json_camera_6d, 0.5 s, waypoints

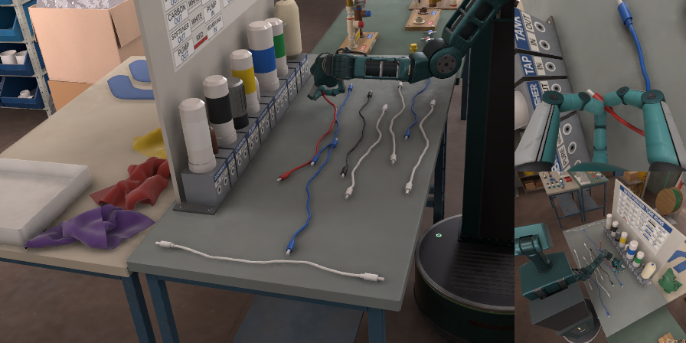R 195 -240 1981, -8 45 89, 31 86 -41, 5, tips 0 -4 126, 12 7 136, -12 7 136. Base. Camera 850, -12 -86 -50
{"arm": {"position": [0.195, -0.240, 1.981], "rotation": [0.949, -0.242, 0.202, 0.306, 0.861, -0.407], "gripper": 0.005, "thumb": [0.000, -0.004, 0.126], "index": [0.012, 0.007, 0.136], "middle": [-0.012, 0.007, 0.136]}, "base": [0.000, 0.000, 0.000]}

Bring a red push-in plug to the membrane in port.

{"arm": {"position": [0.188, -0.241, 1.972], "rotation": [0.927, -0.269, 0.259, 0.354, 0.856, -0.376], "gripper": 0.000, "thumb": [0.000, -0.007, 0.131], "index": [-0.002, -0.001, 0.124], "middle": [0.002, -0.001, 0.124]}, "base": [0.000, 0.000, 0.000]}
